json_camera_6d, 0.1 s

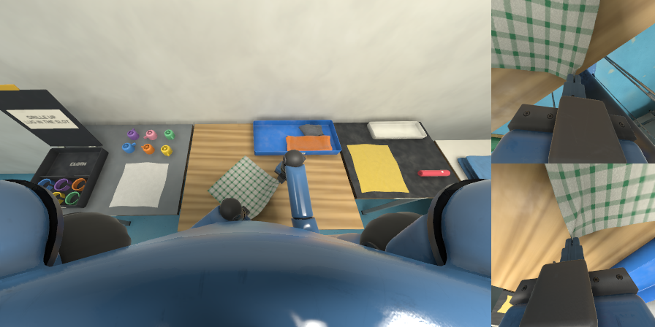R 185 84 832, 0 45 89, -74 -60 30, 2. L -6 267 740, 20 51 84, 72 51 -47, 2. Base. Head 0 63. Camera 1627, 0 -45 -89
{"right": {"position": [0.185, 0.084, 0.832], "rotation": [-0.669, 0.663, -0.336, -0.743, -0.598, 0.301], "gripper": 0.002}, "left": {"position": [-0.006, 0.267, 0.740], "rotation": [0.667, -0.697, 0.263, 0.719, 0.508, -0.474], "gripper": 0.002}, "base": [0.000, 0.000, 0.000], "head": [-0.001, 1.099]}

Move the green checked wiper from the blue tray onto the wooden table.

{"right": {"position": [0.160, 0.048, 0.813], "rotation": [-0.676, 0.663, -0.322, -0.737, -0.609, 0.293], "gripper": 0.000}, "left": {"position": [-0.031, 0.232, 0.721], "rotation": [0.678, -0.683, 0.272, 0.724, 0.556, -0.409], "gripper": 0.000}, "base": [0.000, 0.000, 0.000], "head": [-0.004, 1.097]}
